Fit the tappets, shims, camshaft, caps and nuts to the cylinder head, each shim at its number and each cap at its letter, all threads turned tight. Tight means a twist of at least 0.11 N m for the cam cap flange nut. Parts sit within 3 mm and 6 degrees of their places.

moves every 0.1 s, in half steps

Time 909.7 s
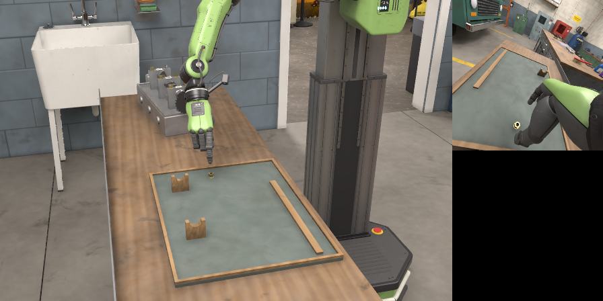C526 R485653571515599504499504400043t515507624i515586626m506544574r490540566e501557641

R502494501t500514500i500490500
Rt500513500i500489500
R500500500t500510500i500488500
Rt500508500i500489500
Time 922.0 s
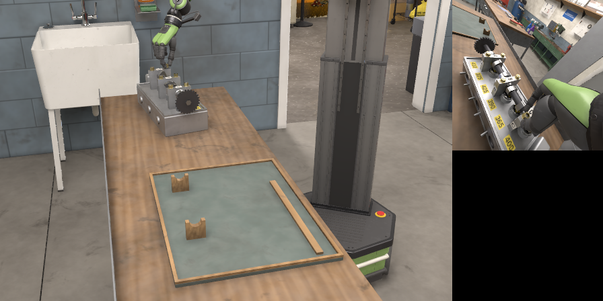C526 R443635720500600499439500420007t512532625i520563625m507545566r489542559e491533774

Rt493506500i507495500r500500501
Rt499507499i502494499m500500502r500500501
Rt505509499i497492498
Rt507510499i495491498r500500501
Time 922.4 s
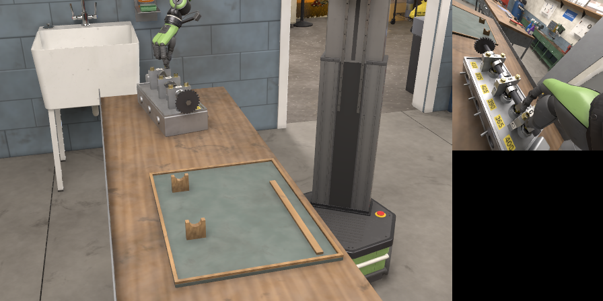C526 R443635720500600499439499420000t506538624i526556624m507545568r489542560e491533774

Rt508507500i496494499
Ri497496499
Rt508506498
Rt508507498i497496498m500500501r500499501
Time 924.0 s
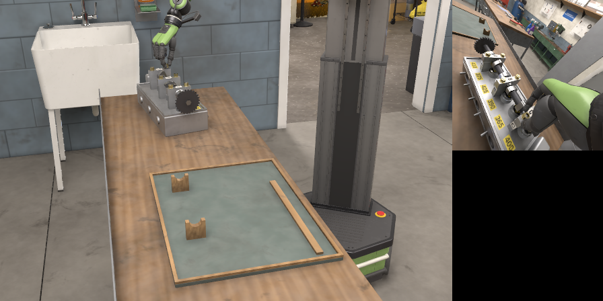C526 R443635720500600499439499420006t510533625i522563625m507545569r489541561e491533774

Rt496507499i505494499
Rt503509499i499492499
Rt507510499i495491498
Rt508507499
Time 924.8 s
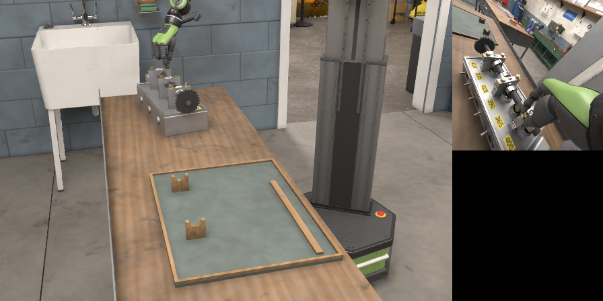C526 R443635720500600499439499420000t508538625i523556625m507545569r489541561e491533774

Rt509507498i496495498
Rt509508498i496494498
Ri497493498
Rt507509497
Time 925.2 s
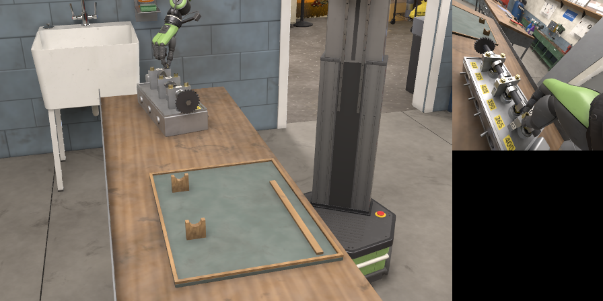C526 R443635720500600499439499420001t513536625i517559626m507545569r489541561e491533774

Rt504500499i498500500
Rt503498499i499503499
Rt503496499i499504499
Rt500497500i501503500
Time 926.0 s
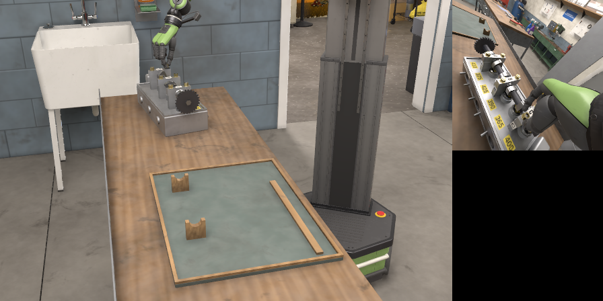C526 R443635720500600499439499420005t507534625i525561625m507545569r489541561e491533774

Rt500508500i501493499
Rt506509499i496491498
Rt508509499i495491498
Rt508506499i496495499
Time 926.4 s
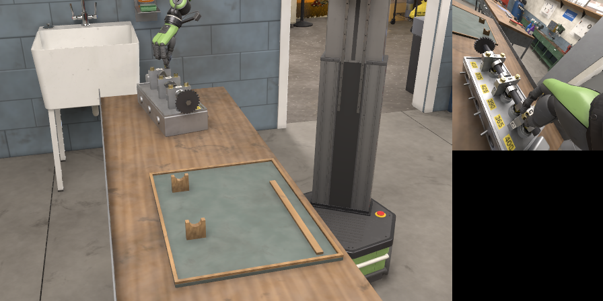C526 R443635720500600499439499420000t506539625i525554625m507545569r489541561e491533774

hold
Rt508506498i497496498
Rt509507498i497496498
Ri496496498
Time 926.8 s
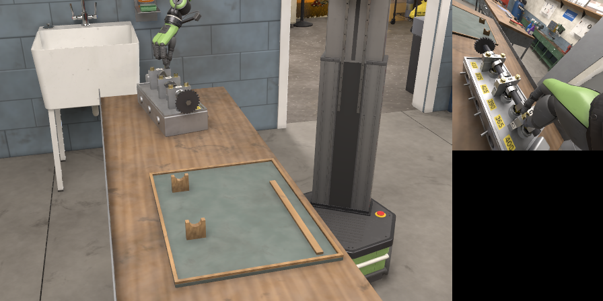C526 R443635720500600499439499420000t509537625i522556625m507545569r489541561e491533774

Rt509508497i496495497
Rt508509497i496494497
Rt508509497
hold
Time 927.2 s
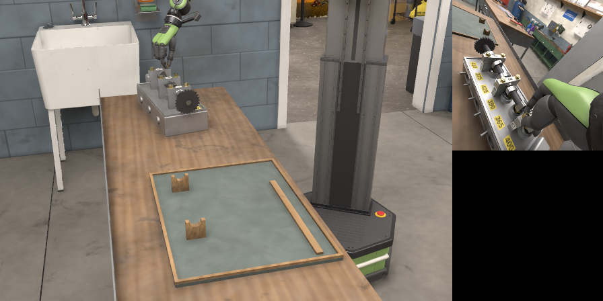C526 R443635720500600499440499420001t514536625i516559625m507545569r489541561e491533774

Rt503499500i499501500
Rt502496500i499504500
Rt501496500
Rt496497500i503502500
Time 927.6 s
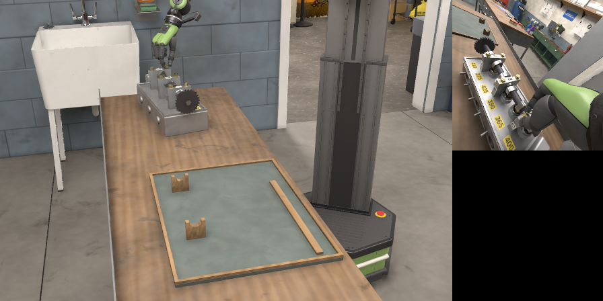C526 R443635720500600499439499420006t517533625i515562625m507545570r489541561e491533774

Rt491500500i508500500
Rt488504500i511497500
Rt491506500i509495500
Rt497507499i504494499
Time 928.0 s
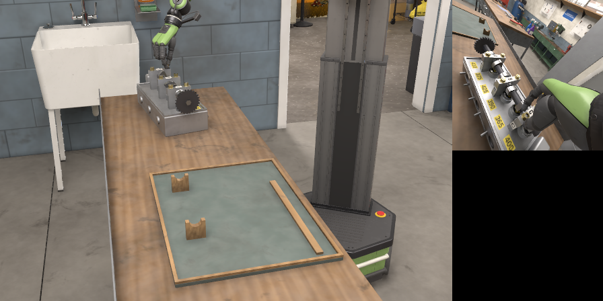C526 R443635720500600499439499420003t506535625i526561625m507545570r489541561e491533774

Rt503509499i498492499
Rt507510499i495491498
Rt508507499
Rt508506499i497496499
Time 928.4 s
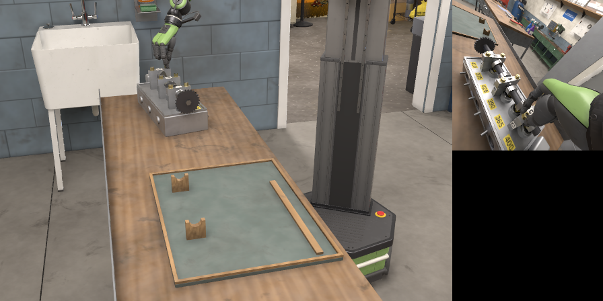C526 R443635720500600499439499420000t506539625i524555625m507545570r489541561e491533774

hold
Rt508506498i497495498
Rt509507498i497495498
Rt509507497i496495497
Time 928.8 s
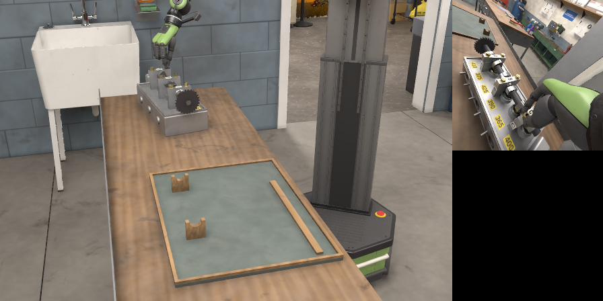C526 R443635720500600499439499420000t508538625i522557626m507545570r489541561e491533774

Rt509508497i496494497
Rt508509497
Rt507509497
Rt504500500i499500500
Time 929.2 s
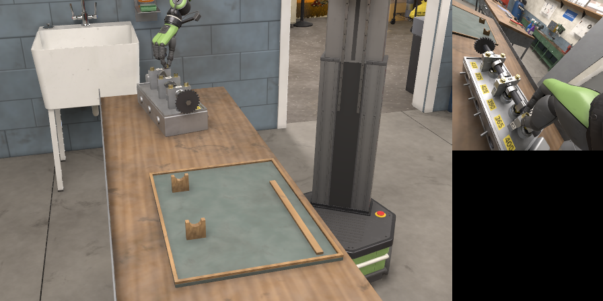C526 R443635720500600499440499420001t514536625i517559625m507545570r489541561e491533774

Rt503497500i499503500
Rt502496500i498504500
Rt498497500i501503500
Rt493499500i506501500
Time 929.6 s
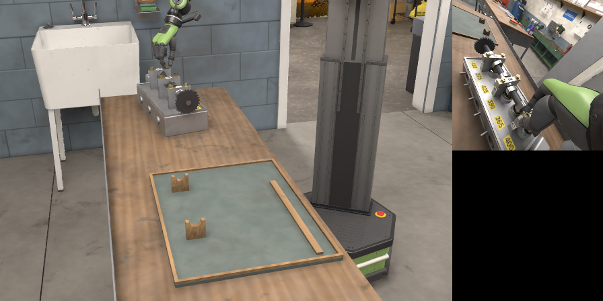C526 R443635720500600499439499420007t517533625i515563625m507545570r489541561e491533774

Rt489503500i511498500
Rt489505500i511495500
Rt494506499i505494499
Rt501508499i499492499
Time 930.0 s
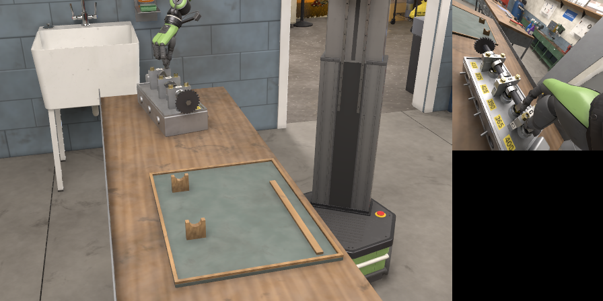C526 R443635720500600499439499420001t505536625i527559625m507545570r489541561e491533774

Rt506509499i495491498
Rt508509499i496492498
Rt508506499i497496498
Rt508506499
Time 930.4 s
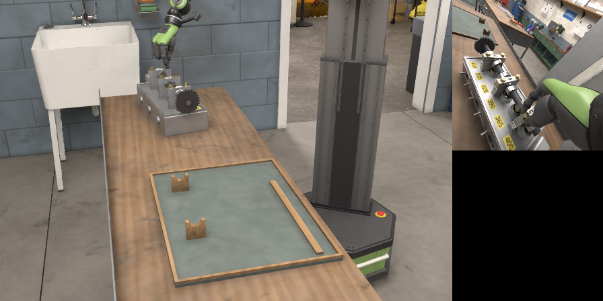C526 R443635720500600499439499420000t506539625i524555625m507545570r489541561e491533774

Rt508506498i497496498
Rt509507498i497496498
Rt509507498i496495498
Rt509508498i496494498
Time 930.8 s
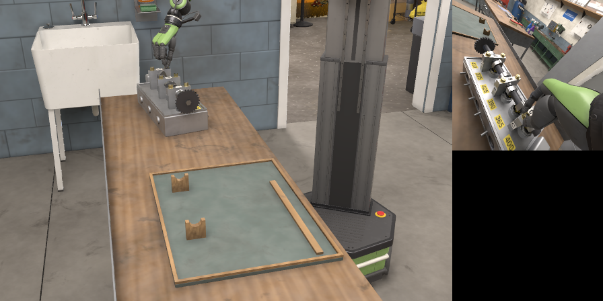C526 R443635720500600499439500420000t510537625i521557625m507545570r489541561e491533774

Ri496493498
Rt507509497
hold
Rt502498499i499502499
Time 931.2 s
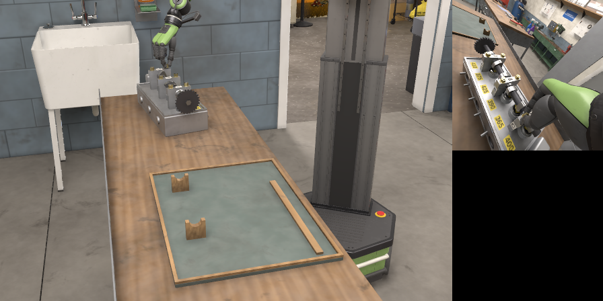C526 R443635720500600499440499420001t516536625i516559626m507545570r489541561e491533774

Rt501496499i499504499
Rt499496500i500504500
Rt495498500i505502500
Rt490501500i509499500
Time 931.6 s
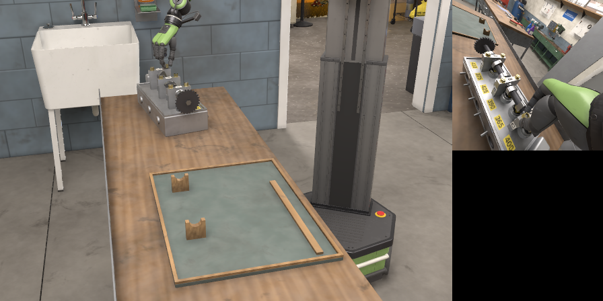C526 R443635720500600499439499420007t516532625i516563625m507545570r489541561e491533774

Rt488505500i511496500
Rt492506500i508495500
Rt498507500i502494500
Rt505509499i497492498
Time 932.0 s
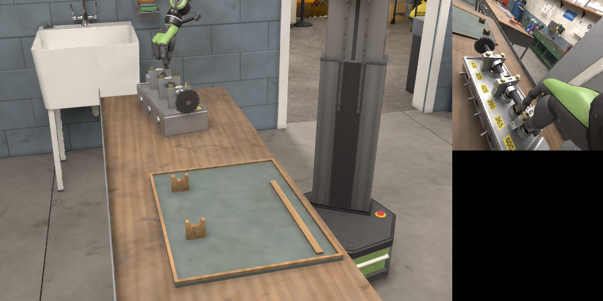C526 R443635720500600499439499420000t505537625i527558625m507545570r489541561e491533774

Rt507510499i495490498
Rt508507499i496494498
R501500498t508506499
Ri497496498
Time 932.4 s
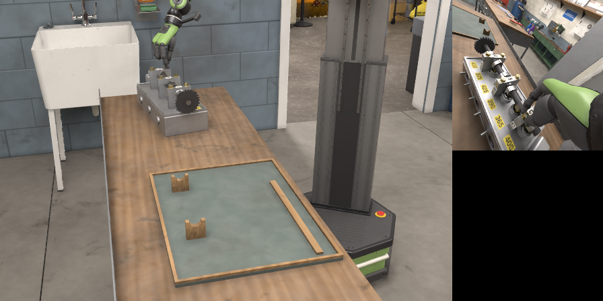C526 R443635720500600499439499420000t507539625i523555625m507545570r489541561e491533774

Rt509506498i497496498
Rt509507498i496495498
Rt509507497
Rt509508497i497493497
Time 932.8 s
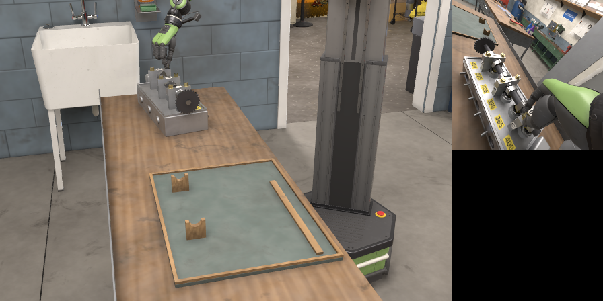C526 R443635720500600499439499420000t510537625i520558626m507545570r489541561e491533774

Ri497493497
Rt507509497
Rt504500500i498501500
Rt503496500i499504500
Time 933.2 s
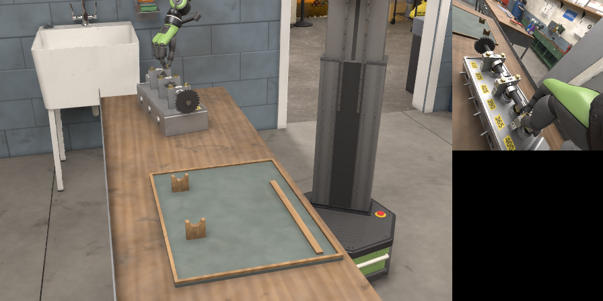C526 R443635720500600499439499420002t515536625i516560625m507545570r489541561e491533774

hold
Rt498497500i503503500
Rt492500500i508500500
Rt488503500i511497500
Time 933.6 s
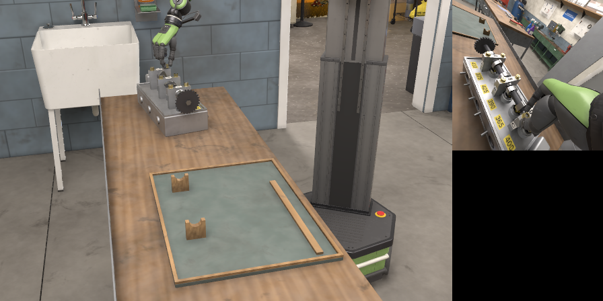C526 R443635720500600499439499420007t514532625i518564625m507545570r489541561e491533774

Rt489505500i510495500
Rt495507499i504494499
Rt502508499i498492498
Rt507510499i495491498
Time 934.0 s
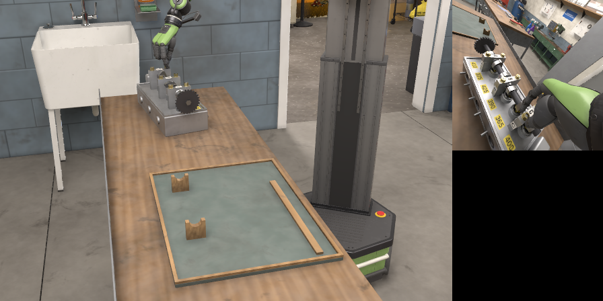C526 R443635720500600499439499420000t504538625i527558625m507545570r489541561e491533774

Rt509507500
Rt508506499i497496499
hold
Rt508506498i497496498
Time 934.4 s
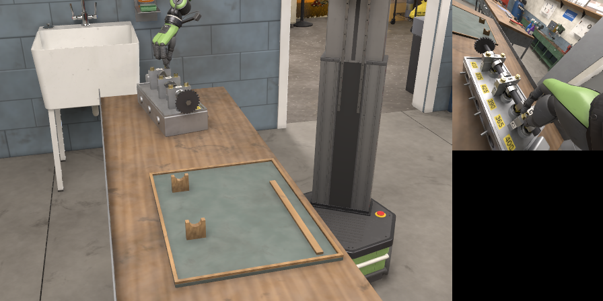C526 R443635720500600500439499420000t507538625i523556625m507545570r489541561e491533774

Rt509507498i497495498
Ri496495498
Rt509508498i496494498
Rt508508497i496493497
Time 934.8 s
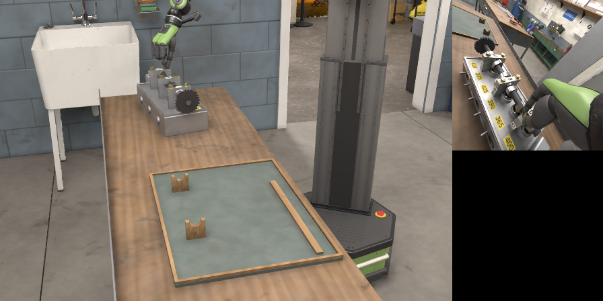C526 R443635720500600499439499420000t511536625i519558626m507545570r489541561e491533774

Rt508509497
Rt504500499i498500499
Rt503498500i499503500
Rt502496500i499504500
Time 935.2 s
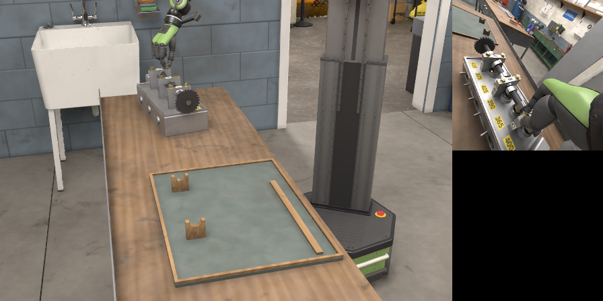C526 R443635720500600499439499420003t516535625i515561625m507545570r489541561e491533774

Rt500497500i501503500
Rt494498500i505501500
Rt490502500i510498500
Rt488505500i511496500
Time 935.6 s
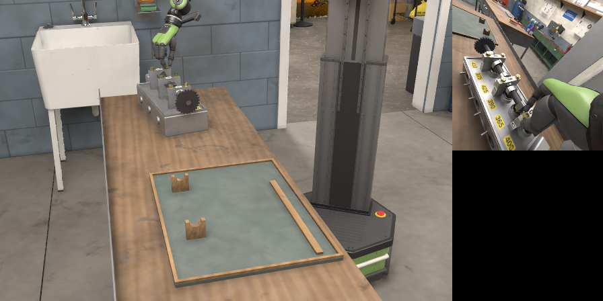C526 R443635720500600499439499420007t512532625i520563625m507545570r489541561e491533774

Rt493506500i507494500
Rt500508499i501493499
Rt505509499i496491498
Rt507509498i495491497
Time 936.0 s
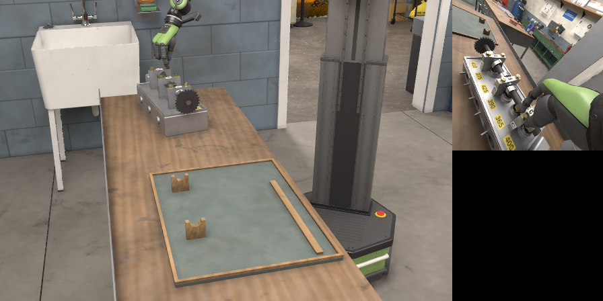C526 R443635720500600500439499420000t505538625i526556625m507545570r489541561e491533774

Rt508506499i497495499
Ri497496499
Rt508506499
Rt509506498i497496498
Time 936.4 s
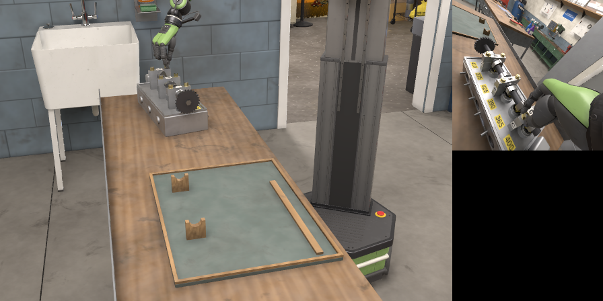C526 R443635720500600499439499420000t508538625i523556625m507545570r489541561e491533774

Ri496495498
Rt509508497i496495497
Rt508508497i496494497
Rt508509497
